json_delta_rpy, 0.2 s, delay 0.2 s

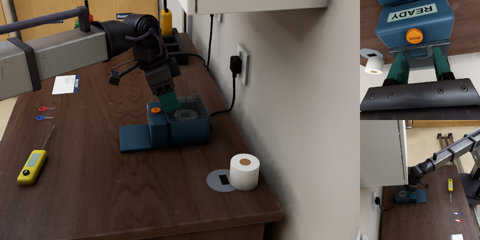R 692 372 104, 31 0 -95, 0 100 0, 46. Camera 585 -468 564, 13 84 -52, 99 -16 -1

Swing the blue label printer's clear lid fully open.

{"arm": {"grip": 0.27}}
